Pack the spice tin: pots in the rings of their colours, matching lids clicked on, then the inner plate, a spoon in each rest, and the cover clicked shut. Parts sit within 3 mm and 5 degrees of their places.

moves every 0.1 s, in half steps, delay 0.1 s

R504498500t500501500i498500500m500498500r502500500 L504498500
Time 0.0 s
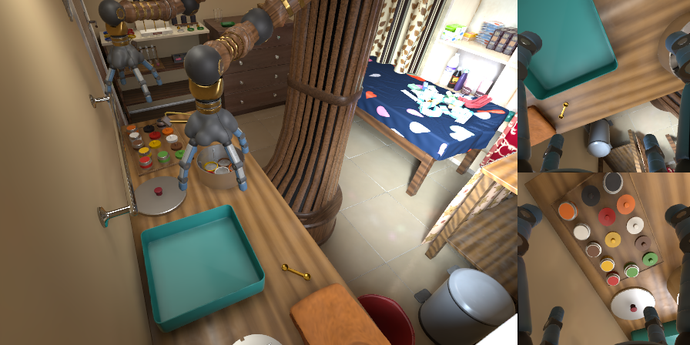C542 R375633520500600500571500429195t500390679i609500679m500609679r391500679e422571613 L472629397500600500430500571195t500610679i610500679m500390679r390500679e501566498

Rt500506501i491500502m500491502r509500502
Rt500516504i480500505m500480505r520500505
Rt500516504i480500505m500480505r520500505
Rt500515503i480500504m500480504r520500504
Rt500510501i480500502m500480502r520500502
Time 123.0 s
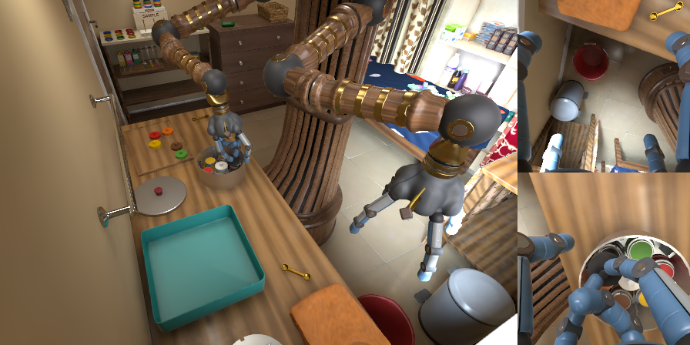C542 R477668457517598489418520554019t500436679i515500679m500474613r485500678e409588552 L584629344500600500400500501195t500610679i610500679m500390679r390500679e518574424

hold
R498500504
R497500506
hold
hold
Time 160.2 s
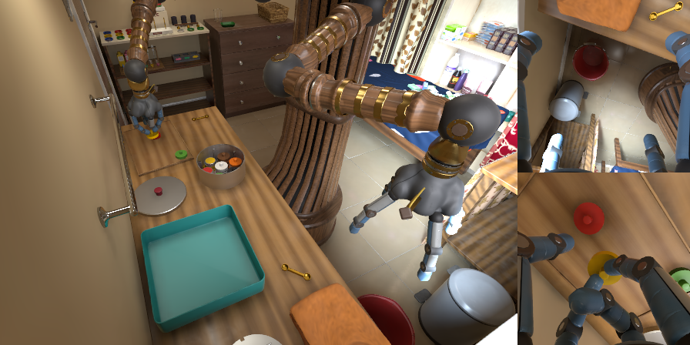C542 R382676512492599511556514418019t500436679i514499678m500474613r485501679e395555595 L583629344500600500400500501195t500610679i610500679m500390679r390500679e518574424

R525480489500496500500
R547476477500492500500
R568478465500490500500e500492464
R583480456500488500500e499490450
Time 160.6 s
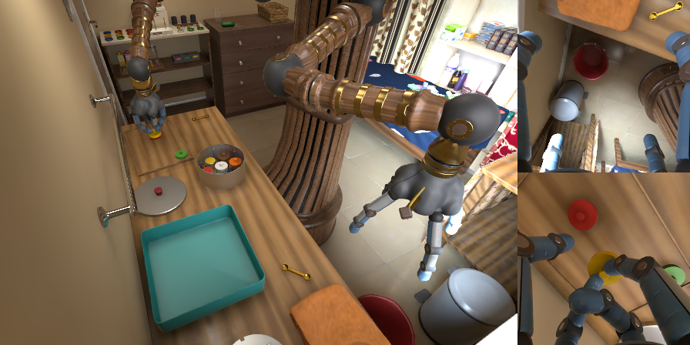C542 R390673508492599511560513421019t500436679i514499678m500474613r485501679e395553592 L583629345500600500400500501195t500610679i610500679m500390679r390500679e518574424

R589482455500486500500e500492444
R591484453500486498500e504502442
R589480453500486498500e504498440
R591486455500486500500
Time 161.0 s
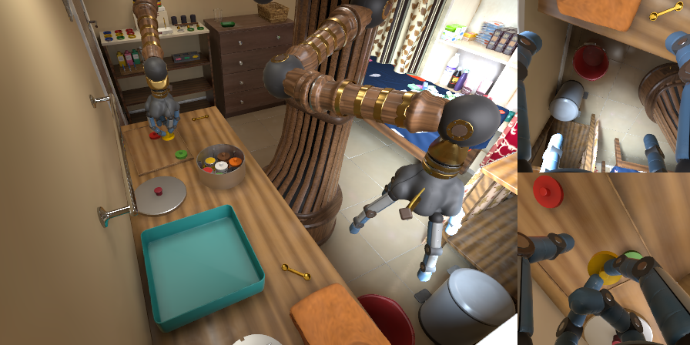C542 R409668497491599510567513427019t500436679i514499678m500474613r485501679e395550580 L583629344500600500400500501195t500610679i610500679m500390679r390500679e518574424

R593488456500486500500
R589484453500486500500e511504433
R589488455500486498500e516506425
R591490455500484498500e520510422
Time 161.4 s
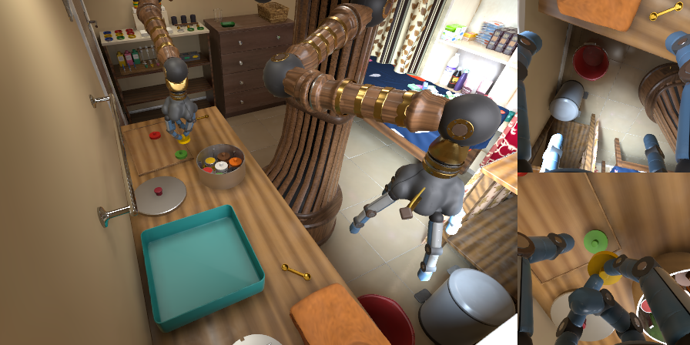C542 R428666487489599509575514435019t500436679i514499678m500474613r485501679e398551565 L584629344500600500400500501195t500610679i610500679m500390679r390500679e518574424

R589492455500486498500e522510424
R579498460498488500500
R566506469498490500500
R544512481500492500500
